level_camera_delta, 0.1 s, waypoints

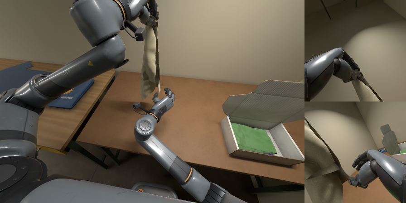R 49 398 406, -7 27 96, 95 -29 15, 33, tips 17 22 124, 26 72 124, 6 71 124, -15 72 121. L 6 92 458, 41 58 70, -29 81 -51, 0, tips 16 -34 124, 24 -49 124, 6 -52 127, -13 -48 121. Base. Head 9 49. Camera 626, 0 75 66, 100 0 0

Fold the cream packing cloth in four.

R496497504502502504499t500500500i500499500m500501500r500500500 L501500501499500500500t503477492i499511496m500509495r500500500 B500500500 E503500
